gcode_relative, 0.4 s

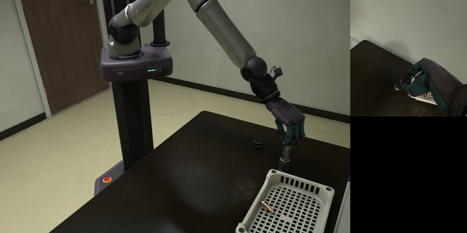R 568 452 117, 1 7 -100, 81 59 5, 15, tips 15 30 124, 21 59 126, 4 60 126, -12 54 122, -28 56 110. Camera 1269 -6 626, -87 14 -48, 18 98 -4

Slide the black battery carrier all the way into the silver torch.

G91 G1 X0.0 Y0.0 Z0.0 A0.0 B0.0 C0.0 S43.6
M100 (thumb) -0.2 -17.6 0.2
M100 (index) 0.0 19.3 0.2
M100 (middle) -0.1 15.8 0.1
M100 (ring) 0.0 18.1 -0.1
M100 (little) 0.0 22.3 0.0
